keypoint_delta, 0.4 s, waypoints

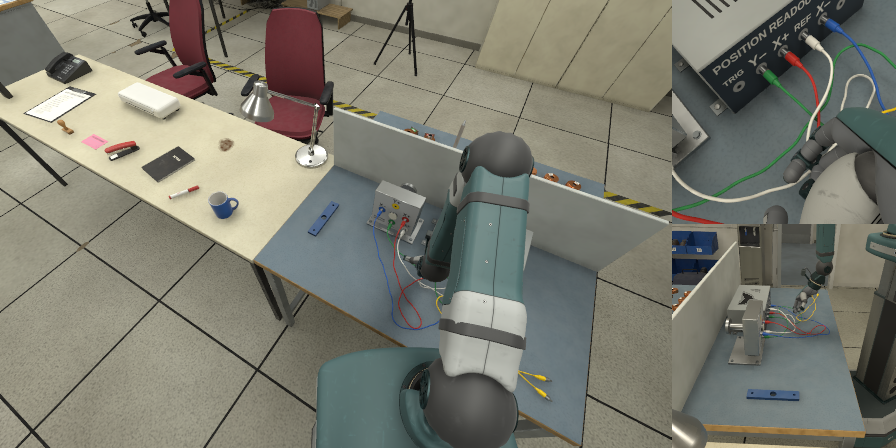R 250 883 492, -47 67 57, 81 59 -3, 13, tips 17 27 106, 17 67 107, 7 44 74. Base. Camera 1010, 0 81 59, 100 0 0

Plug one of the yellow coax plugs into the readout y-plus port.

R591486396534556453535533465t500500500i500500500m500500500 B500500500
